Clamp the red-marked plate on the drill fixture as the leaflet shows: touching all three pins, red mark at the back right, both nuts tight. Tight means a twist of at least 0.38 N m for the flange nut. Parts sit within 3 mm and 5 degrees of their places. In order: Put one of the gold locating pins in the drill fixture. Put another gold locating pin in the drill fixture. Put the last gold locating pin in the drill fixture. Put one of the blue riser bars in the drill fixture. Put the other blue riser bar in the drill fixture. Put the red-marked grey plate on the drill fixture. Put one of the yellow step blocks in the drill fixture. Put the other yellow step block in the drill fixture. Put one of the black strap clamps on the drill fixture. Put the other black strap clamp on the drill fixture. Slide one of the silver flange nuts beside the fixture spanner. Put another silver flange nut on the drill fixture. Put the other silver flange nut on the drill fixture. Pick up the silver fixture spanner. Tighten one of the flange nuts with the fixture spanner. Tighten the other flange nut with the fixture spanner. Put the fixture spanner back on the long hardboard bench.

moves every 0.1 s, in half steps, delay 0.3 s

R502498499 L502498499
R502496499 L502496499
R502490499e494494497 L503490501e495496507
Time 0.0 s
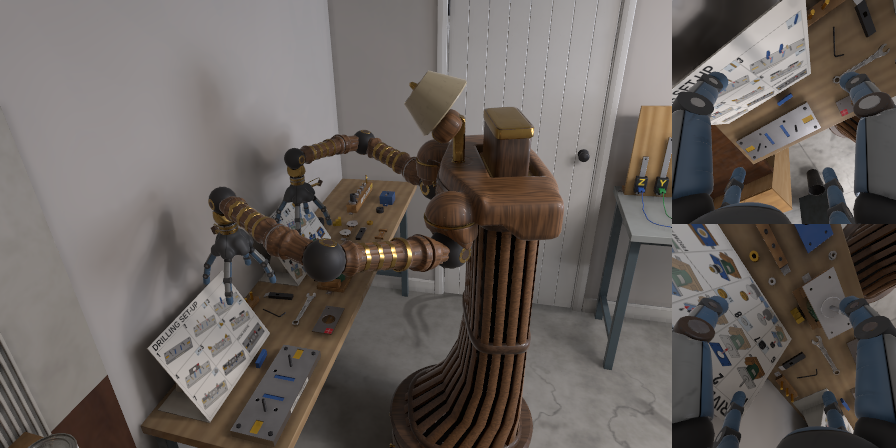C527 R444733712500600500490500400196t500390679i609500679m500609679r391500679e516676786 L401718589500600500510500600195t500610679i610500679m500390679r390500679e478663519

R504480500e495484498 L504480500e494484505
R504472500e495476498 L504470498e494476505
R504464498e494468497 L504464498e495470507
R502456499e494462497 L502458499e495464507
R502448499e494458497 L502450499e496460509
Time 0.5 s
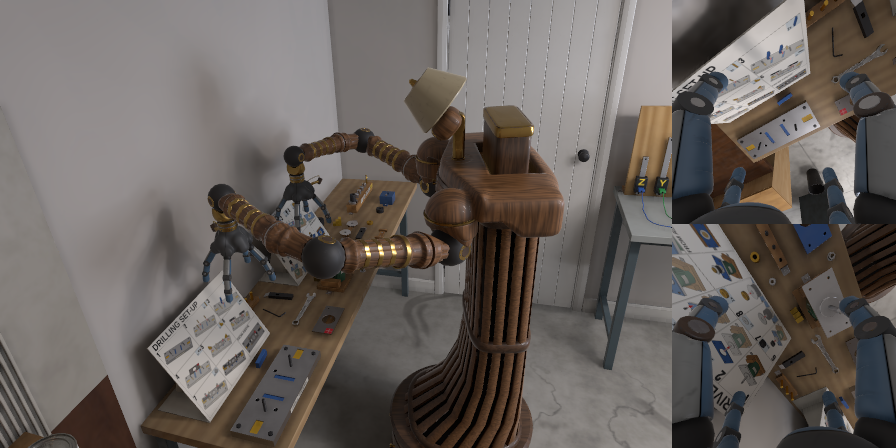C527 R444729712500600500490500400196t500390679i609500679m500609679r391500679e516672787 L401714589500600500510500600195t500610679i610500679m500390679r390500679e478659519

R502450499e494460497 L503448501e496460509
R502456499e494462497 L504454500e495464507
R502460499e494462497 L504460498e494466505
R502456499e494462497 L502458499e495462507
R504458498e494462497 L502458499e495462507
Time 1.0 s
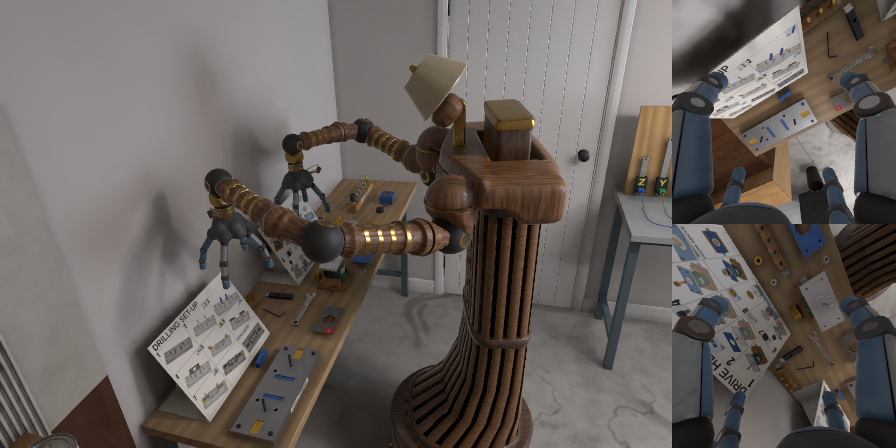C527 R444716712500600500490500400196t500390679i609500679m500609679r391500679e516660786 L401701589500600500510500600195t500610679i610500679m500390679r390500679e478647520

R504458498e494462497 L504458498e495464507
R503460501e494464497 L504460498e495466507
R503462501e494466497 L503462501e495468507
R502462499e494466497 L503462501e493468508
R502458499e494464497 L502458499e495466507
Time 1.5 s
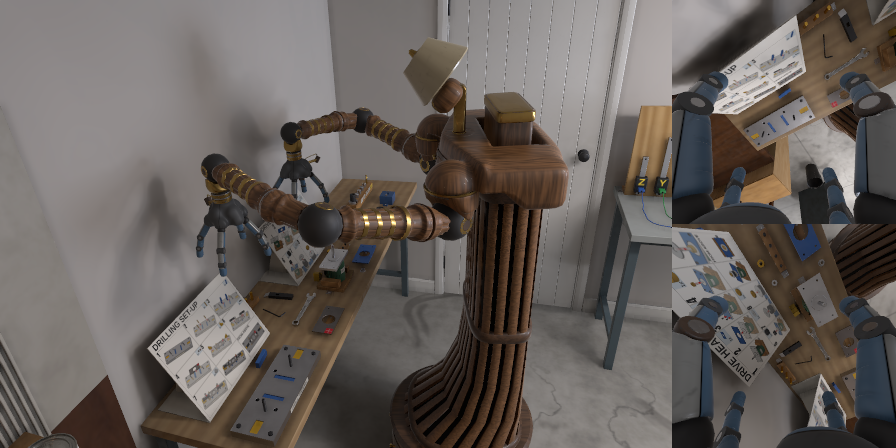C527 R444705712500600500490500400196t500390679i609500679m500609679r391500679e516649786 L401690589500600500510500600195t500610679i610500679m500390679r390500679e478636520

R504458498e494464497 L504458498e495466507
R504462498e494466497 L504462498e495466507
R504462498e494468497 L504464498e495468507
R502462499e494468497 L503462501e493470508
R502464499e494468497 L503462501e493468508
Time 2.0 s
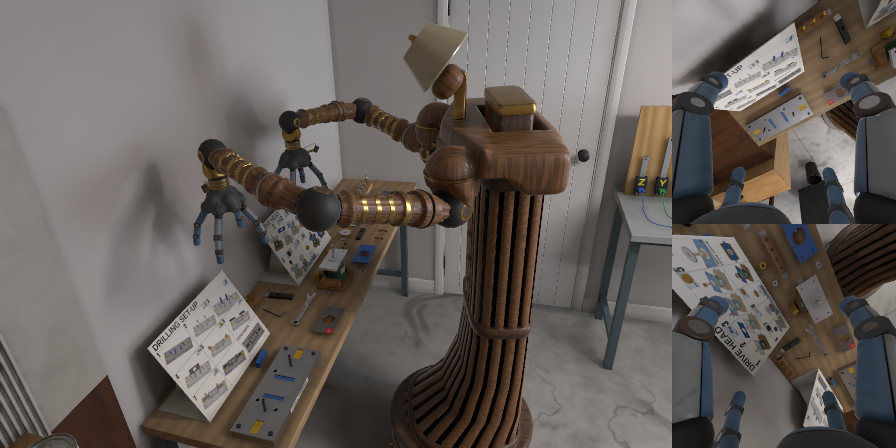C527 R444694712500600500490500400196t500390679i609500679m500609679r391500679e516638786 L401679589500600500510500600195t500610679i610500679m500390679r390500679e478625520

R503462501e494466497 L502462499e495466507
R504462500e494466497 L504464498e494468505
R504460498e494464497 L504460498e494466505
R502458499e494462497 L504456498e495462507
R502458499e494462497 L502458499e493464508
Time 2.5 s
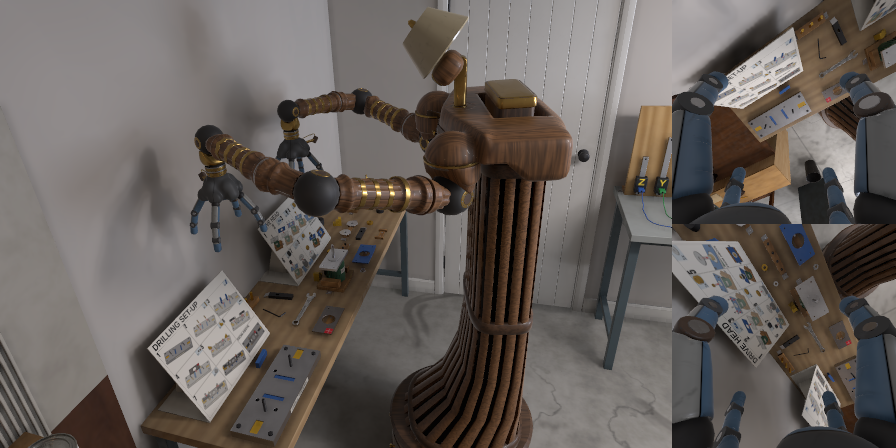C527 R444685712500600500490500400196t500390679i609500679m500609679r391500679e516630786 L401670589500600500510500600195t500610679i610500679m500390679r390500679e478617520

R504456498e494462497 L503458501e493464508
R504456498e494460497 L504456500e493462508
R503460501e494462497 L504458498e495462507
R503466501e494466497 L504466498e494468505
R502476499e494476497 L503476501e492476506
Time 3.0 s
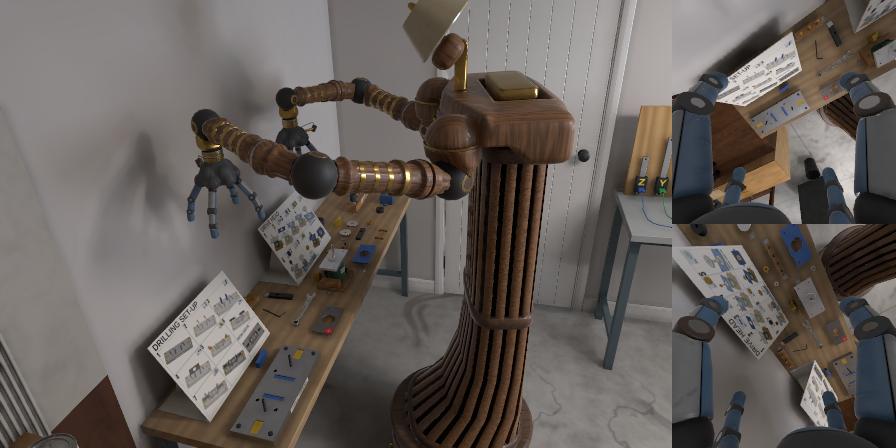C527 R444673712500600500490500400196t500390679i609500679m500609679r391500679e516616786 L401657589500600500510500600195t500610679i610500679m500390679r390500679e478603520

R502486499e494488497 L503486501e493488508
L502494499
hold
R504496498
hold
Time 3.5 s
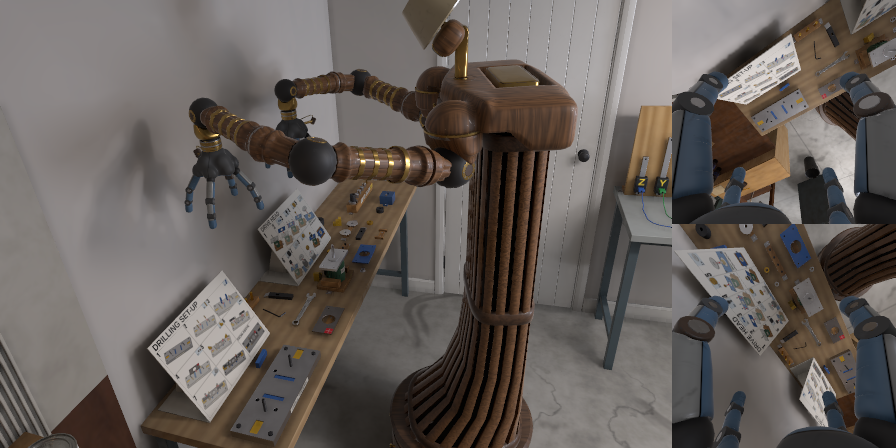C527 R444667712500600500490500400196t500390679i609500679m500609679r391500679e516610787 L401652589500600500510500600195t500610679i610500679m500390679r390500679e478597519

hold
R519496497500512500500 L522510477t500497500i497500500m500503500r504500500
R537498492500524500500 L540526455t500491500i491500500m500509500r509500500
R549496486500530500500 L553536437t500488500i488500500m500512500r512500500
R554496483500534500500e515486508 L562540428t500490500i489500500m500511500r511500500e546522431
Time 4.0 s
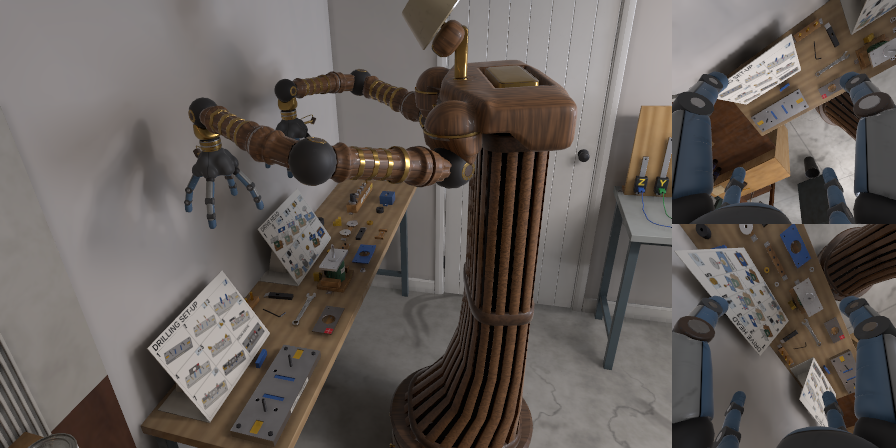C527 R445667712500600500487500401196t500390679i609500679m500609679r391500679e517610787 L402653587500600500510500600195t500609679i609500679m500391679r391500679e480597517

R556496482500536500500 L564544424t500493500i489500500m500511500r511500500e552522430
R555498485500538500500 L563544427t500495500i489500500m500511500r511500500e555526433
R554498488499538498500 L560544428t500495500i489500500m500511500r511500500e556526439
R554498488499536498500 L558544429t500494500i489500500m500511500r511500500
R553498489500536500500 L562544428t500492500i489500500m500511500r511500500
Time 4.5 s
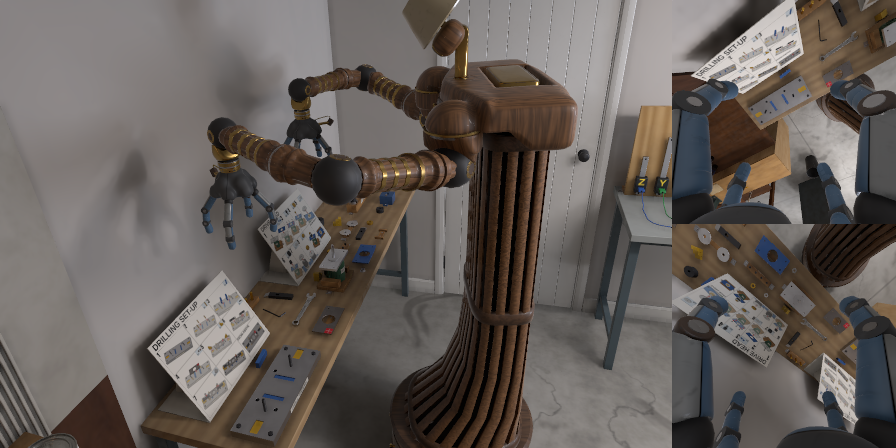C527 R460667708499600501454500411196t500390679i609500679m500609679r391500679e523606790 L418665568499600500510500600165t500594679i591500679m500409679r409500679e495603497

R554498488499536498500 L563544429t500492500i489500500m500511500r511500500
R551498489499530498500e516484505 L563544429t500491500i488500500m500511500r512500500e567526452
R538500491499524498500e513484503 L562544428t500491500i488500500m500512500r512500500e571524454
R522500495499514498500 L562544428t500491500i488500500m500512500r512500500e573528458
L563544429t500491500i488500500m500512500r512500500e576530460
